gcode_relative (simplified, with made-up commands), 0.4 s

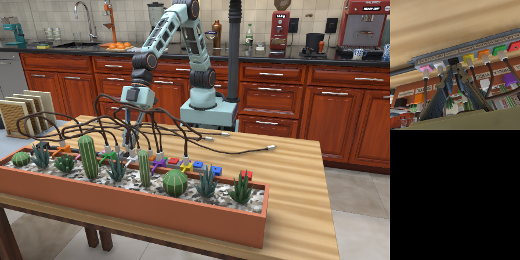R 655 -84 79, 57 -1 -82, 2 100 0, 12. Base. Camera 1403 370 508, -87 -26 -42, -28 96 -2

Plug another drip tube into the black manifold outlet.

G91 G1 X-0.9 Y0.3 Z-26.4 A-0.1 B2.0 C0.0 S0.0
